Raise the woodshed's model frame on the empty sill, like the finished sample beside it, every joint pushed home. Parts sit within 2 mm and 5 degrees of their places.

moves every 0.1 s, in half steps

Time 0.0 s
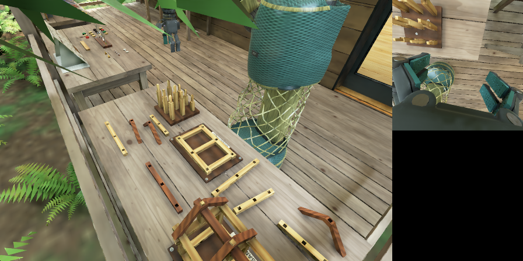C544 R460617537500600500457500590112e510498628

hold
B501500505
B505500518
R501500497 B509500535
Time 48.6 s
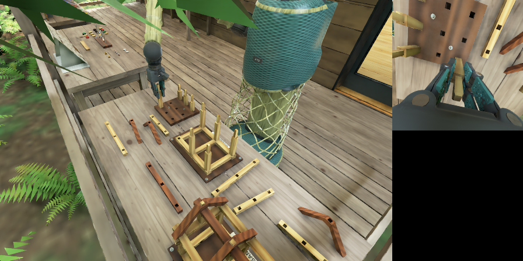C544 R445659487500600500420500440019e448545594

R505438493e511480512
R511422483e515472505
R520422461e518468480
R531436438e518468451
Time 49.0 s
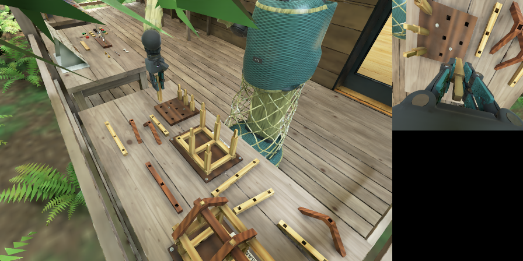C544 R446646485500600500420500440019e451539594

R540456420e517474429
R544472412e516482417
R547488408e517490408
R547498406e518496406
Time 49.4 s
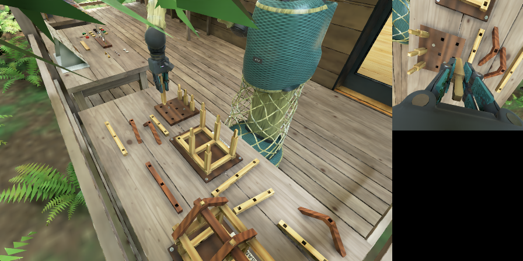C544 R456637465500600501420500440019e454535576

R546504404e520500405
R547506406e522504405
R547506406e522508407
R547508408e525512410
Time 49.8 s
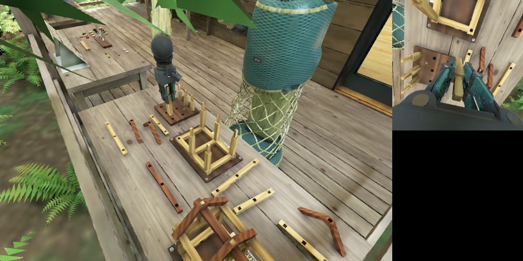C544 R466638444500600501420500440019e459536555

R545510408e529516410
R542514411500500500500e530520413
R535526427e522524425
R527538447
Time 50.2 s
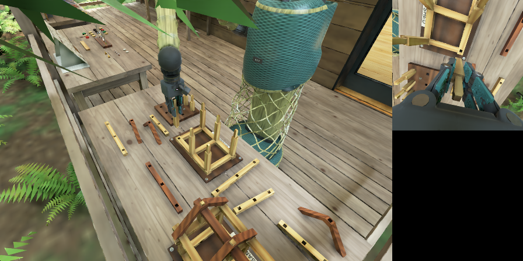C544 R475642425500600502420501440019e465540536

R514536472
R504526491
R500514500
hold
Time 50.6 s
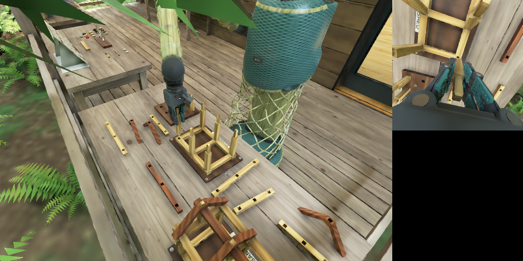C544 R477648422500600501420501440019e466543531

hold
hold
R498506502
R498514500500502498500
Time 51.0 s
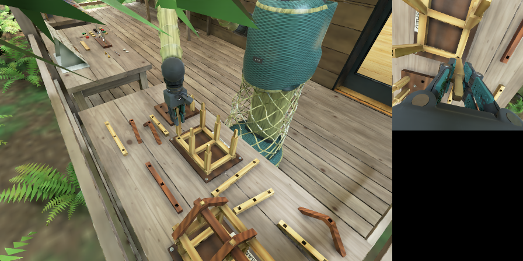C544 R477648422500600501420500440019e466543531

R500520500
R500522500
R500524500
R502526500
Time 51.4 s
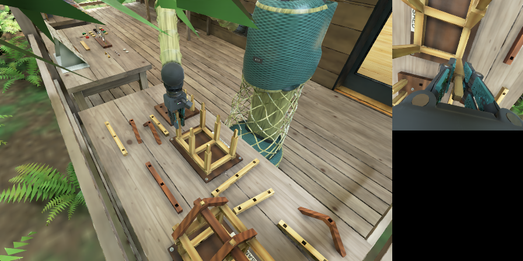C544 R476654422501600501420501441019e466545530

R502526500e495514497
R502522502e495514497
R502520500e495512497
R500516500500500500500
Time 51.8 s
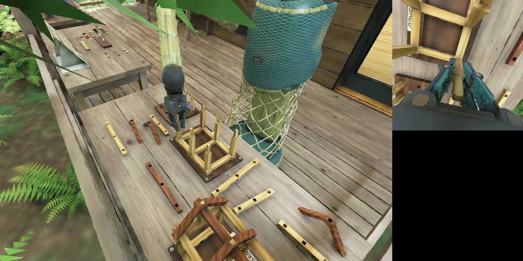C544 R476657422500600500419500441019e465547530

hold
hold
R500508500500500500519
R500502500
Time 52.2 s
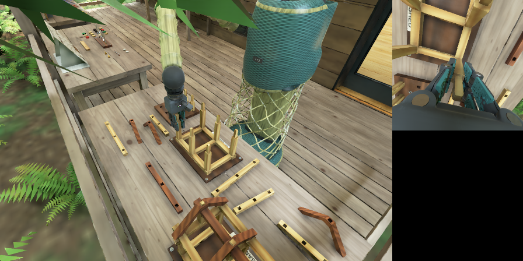C544 R476657422500600500419500441024e465547530

R500500500
hold
hold
hold
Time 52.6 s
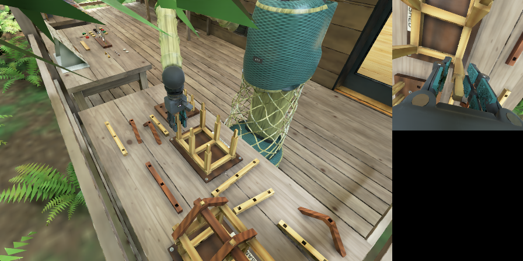C544 R476657422500600500419500441038e465547530

hold
hold
hold
R502484500
R500466500
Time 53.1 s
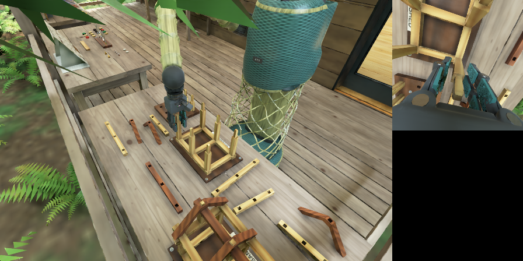C544 R476656422500600500419500441038e465546530

R498436502e504474518
R495414507e504468526
R488406511e505462532
R483414518500500500491e501466534
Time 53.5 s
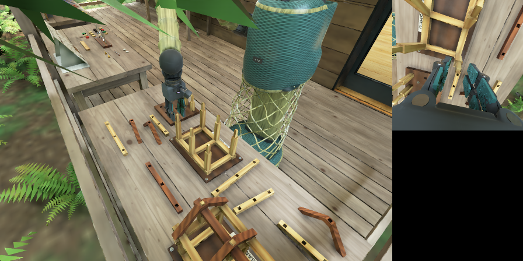C544 R475642423500600500419500441038e466539536

R475442526
R465476534
R456514542502500500500
R453546549
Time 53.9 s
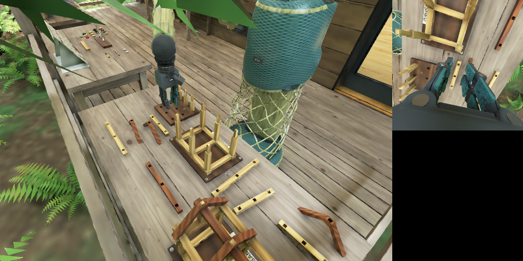C544 R468633430500600500419500441029e464536544

R455566555e466526540
R453572557e462532543
R455576555e465532538
R454578551e470532531
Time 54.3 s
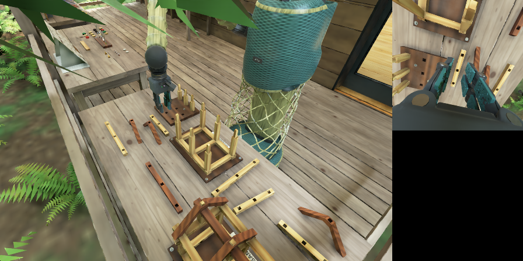C544 R459646441500600500420501441029e456542553

R456582542e472538523
R458586534500500502500e476542513
R466584522e482542500
R478574511e486536493
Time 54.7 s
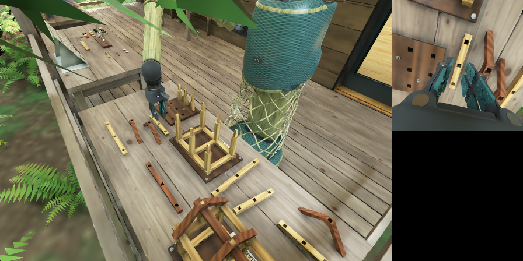C544 R449666450500600501420500441029e451551555

R488552503
R496530499
R500514500
R500504500
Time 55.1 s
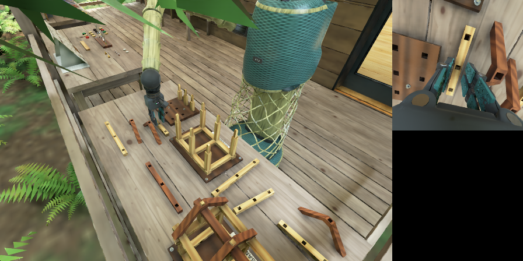C544 R447674450500600501420500441029e450555553

hold
hold
R502514498
R502530498
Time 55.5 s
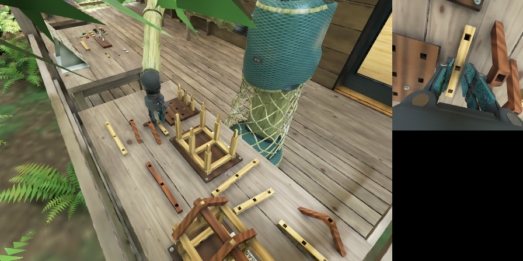C544 R447675450500600500420500441029e450556553

R502536500
R502530500
R502516500
hold
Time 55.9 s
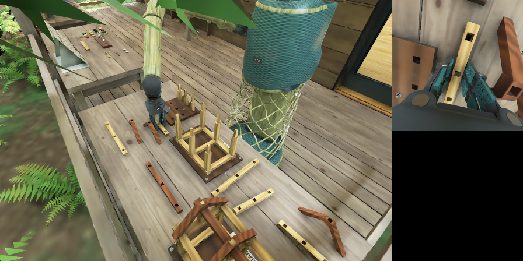C544 R447682450500600501420500440029e450559551

hold
R500498500500500500481
hold
hold
hold
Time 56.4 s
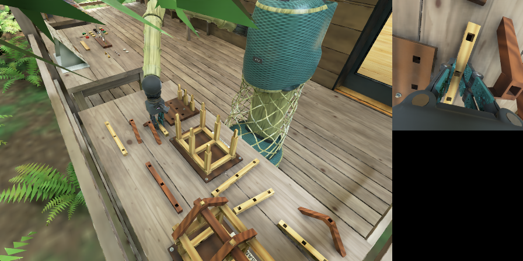C544 R447682450500600501420500440019e450559551

hold
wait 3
R502484502500502500500e498496511
R504468501500508500500
R506452501498520500500
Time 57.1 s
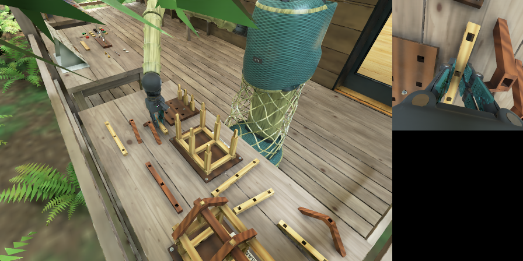C544 R447679450500600500418500443019e450557552

R513444501500530500500
R516438500500534500500
R520438500502536500500e516456509
R526438498502538500500e518458506
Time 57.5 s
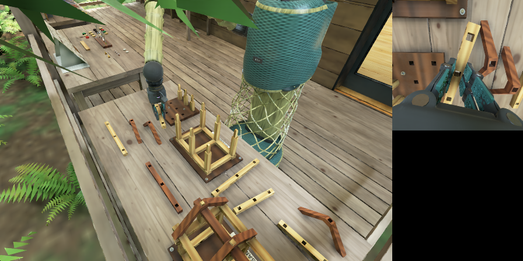C544 R451664450499600500405500468019e453547554

R530440496500538500500
R533442491500536500500
R536444488500536500500
R538448486502538500500
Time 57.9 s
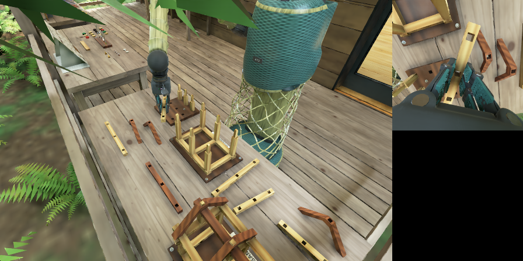C544 R458652448499600500400499495019e459537554

R539452483502538500500e530462487
R545456480500536498500
R547458479500536498500
R546460478500536500500
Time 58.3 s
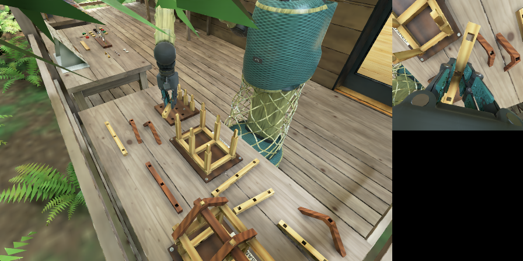C544 R468642444500600500403500524019e466529550

R546462476500538500500
R546464476500538500500e538468477
R546464476500536500500
R546466476500536500500
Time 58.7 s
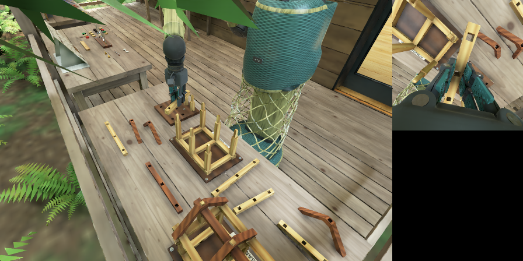C544 R476636439499600500412499547019e475521545

R545466474500538500500
R547472473500536500500
R548480475500534500500e541478473
R541500481500532498500
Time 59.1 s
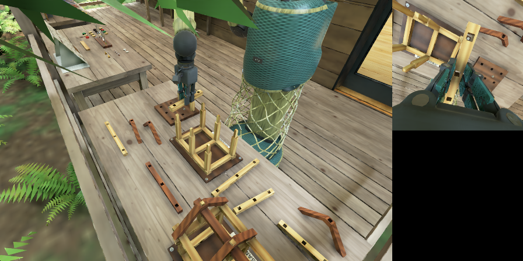C544 R488630433499600500430499571019e485514539

R530518485500528498500
R517526492500520500500
R508522498500510500500
R504512499500504500500
